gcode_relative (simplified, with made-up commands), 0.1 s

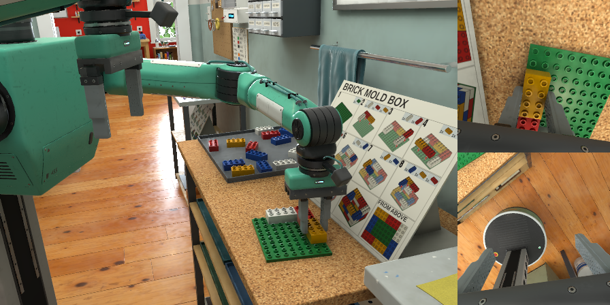R 381 -241 307, 0 0 -100, 0 -100 0, 110. L 671 -47 31, 0 1 -100, -96 -29 0, 30. Base. Camera 649 -786 451, -18 92 -33, 98 18 -5

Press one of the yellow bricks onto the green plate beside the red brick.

T2 G91 G1 X-0.1 Y-0.1 Z-5.5 A0.0 B0.0 C0.0 S0.0
